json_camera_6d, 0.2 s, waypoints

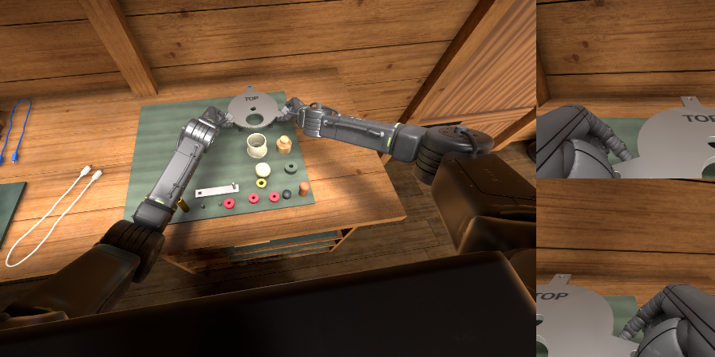R 44 -212 772, -57 14 81, 28 -89 35, 11, tips 14 23 104, 13 55 106, 6 38 53, -8 35 48, -18 35 43. L -132 -188 758, 46 0 89, 55 78 -29, 11, tips 13 -24 104, 13 -57 105, 5 -38 53, -8 -35 47, -18 -35 43. Base. Camera 1444, 0 -50 -87
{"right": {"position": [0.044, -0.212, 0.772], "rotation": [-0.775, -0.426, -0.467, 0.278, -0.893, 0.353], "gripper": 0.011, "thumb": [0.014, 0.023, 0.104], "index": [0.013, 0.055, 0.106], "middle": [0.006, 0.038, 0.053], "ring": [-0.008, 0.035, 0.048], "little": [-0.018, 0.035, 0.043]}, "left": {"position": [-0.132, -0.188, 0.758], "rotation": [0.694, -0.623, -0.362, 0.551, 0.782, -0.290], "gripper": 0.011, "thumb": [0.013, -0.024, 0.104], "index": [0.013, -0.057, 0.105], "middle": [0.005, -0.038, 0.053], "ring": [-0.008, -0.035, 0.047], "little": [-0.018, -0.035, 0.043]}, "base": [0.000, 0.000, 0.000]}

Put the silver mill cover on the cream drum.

{"right": {"position": [0.043, -0.216, 0.763], "rotation": [-0.776, -0.424, -0.468, 0.279, -0.895, 0.349], "gripper": 0.000, "thumb": [0.015, 0.048, 0.094], "index": [0.018, 0.028, 0.094], "middle": [0.006, 0.038, 0.053], "ring": [-0.009, 0.036, 0.047], "little": [-0.018, 0.035, 0.043]}, "left": {"position": [-0.134, -0.193, 0.749], "rotation": [0.694, -0.622, -0.362, 0.553, 0.783, -0.286], "gripper": 0.000, "thumb": [0.016, -0.048, 0.095], "index": [0.017, -0.032, 0.095], "middle": [0.005, -0.038, 0.053], "ring": [-0.008, -0.035, 0.047], "little": [-0.018, -0.034, 0.043]}, "base": [0.000, 0.000, 0.000]}
